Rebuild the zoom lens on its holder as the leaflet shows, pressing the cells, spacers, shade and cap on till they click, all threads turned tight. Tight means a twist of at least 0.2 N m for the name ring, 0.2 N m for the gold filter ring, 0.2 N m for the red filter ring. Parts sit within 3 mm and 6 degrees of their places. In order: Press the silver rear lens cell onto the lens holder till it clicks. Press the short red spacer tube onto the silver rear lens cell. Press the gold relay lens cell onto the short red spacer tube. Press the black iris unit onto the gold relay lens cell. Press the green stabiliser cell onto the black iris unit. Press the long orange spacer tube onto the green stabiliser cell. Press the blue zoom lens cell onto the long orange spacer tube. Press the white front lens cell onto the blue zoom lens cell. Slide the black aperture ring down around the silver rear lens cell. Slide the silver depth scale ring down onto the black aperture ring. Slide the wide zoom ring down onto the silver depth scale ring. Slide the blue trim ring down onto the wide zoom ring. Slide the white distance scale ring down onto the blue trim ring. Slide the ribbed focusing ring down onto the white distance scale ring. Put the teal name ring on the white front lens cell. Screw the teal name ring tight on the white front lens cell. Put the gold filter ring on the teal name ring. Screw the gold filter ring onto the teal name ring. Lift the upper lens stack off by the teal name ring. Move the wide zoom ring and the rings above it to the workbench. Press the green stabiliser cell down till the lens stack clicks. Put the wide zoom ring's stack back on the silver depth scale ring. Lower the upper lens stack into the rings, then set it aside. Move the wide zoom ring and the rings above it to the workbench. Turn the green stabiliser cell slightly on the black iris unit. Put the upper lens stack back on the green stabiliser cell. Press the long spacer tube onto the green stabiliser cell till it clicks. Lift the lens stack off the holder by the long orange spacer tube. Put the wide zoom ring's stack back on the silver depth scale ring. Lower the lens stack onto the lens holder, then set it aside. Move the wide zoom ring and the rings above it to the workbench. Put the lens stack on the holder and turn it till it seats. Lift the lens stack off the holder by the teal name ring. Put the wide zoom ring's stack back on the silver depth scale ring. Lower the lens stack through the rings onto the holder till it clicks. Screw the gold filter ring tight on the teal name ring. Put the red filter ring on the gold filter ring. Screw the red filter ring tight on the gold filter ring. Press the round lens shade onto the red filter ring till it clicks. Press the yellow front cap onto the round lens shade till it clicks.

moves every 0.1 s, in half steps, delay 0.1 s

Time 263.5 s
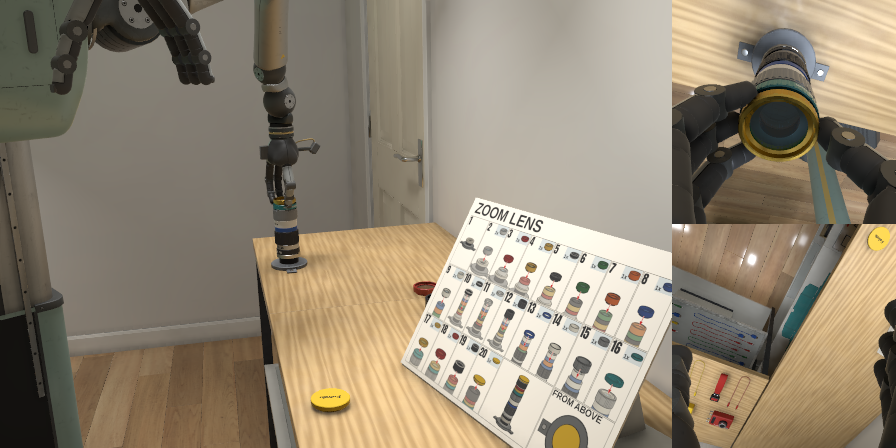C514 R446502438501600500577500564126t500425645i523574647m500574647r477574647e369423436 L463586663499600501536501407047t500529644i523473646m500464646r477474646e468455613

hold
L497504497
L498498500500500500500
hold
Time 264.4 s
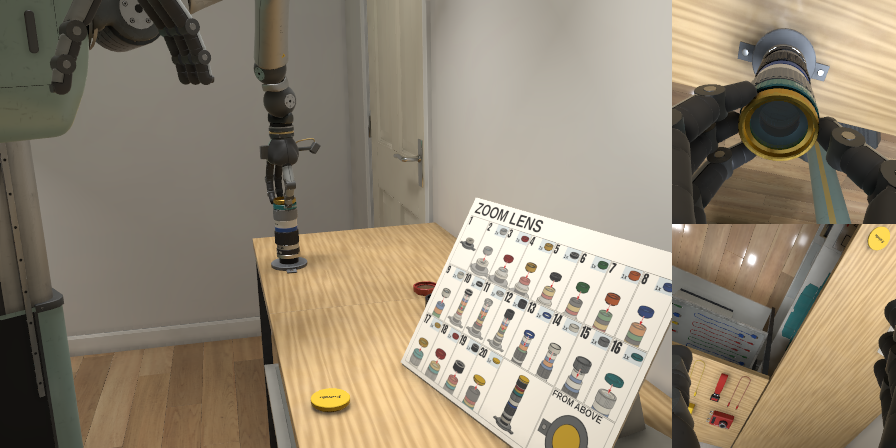C514 R446502438501600500577500564126t500425645i523574647m500574647r477574647e369422435 L464586663499600501535502407048t500530644i523473646m500464646r477474646e468454613

hold
Lt500501500
Li500499500m500499500r500499500
Lt500502500i500498500m500498500r500498500
Lt500507500i500492500m500494500r500492500
L498500499t500511500i500488500m500491500r500486500
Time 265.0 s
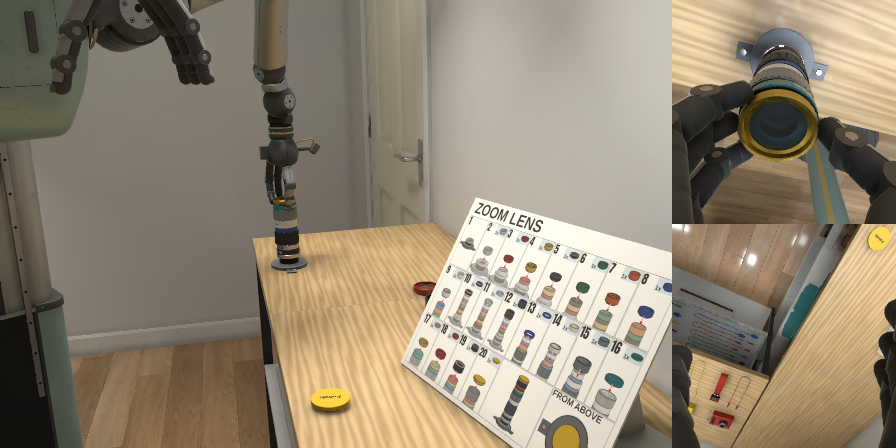C514 R446502438501600500577500564126t500425645i523574647m500574647r477574647e369422435 L464586662499600500535501407053t500532644i523471646m500462646r477472646e468454613

Lt500508500i500487500r500486500
Li500494500m500497500r500494500
Li500499500m500501500
Lm500503500
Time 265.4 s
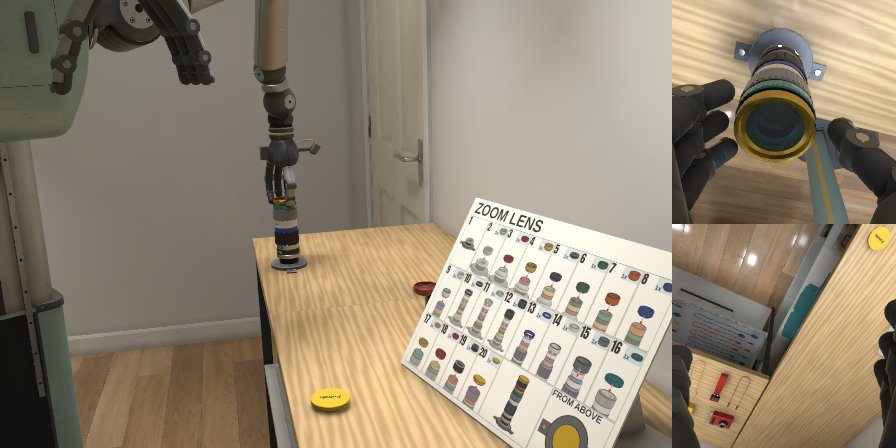C514 R446503438500600500577500564126t500425645i523574647m500574647r477574647e369422435 L464586662499600500535500407069t500540644i523458646m500454646r477459646e468454613

Li500502500m500504500
hold
Lm500503500
Lm500503500
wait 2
L497494503t500500501i500501500m500502500r500502500
L495490505t500496500i500502500
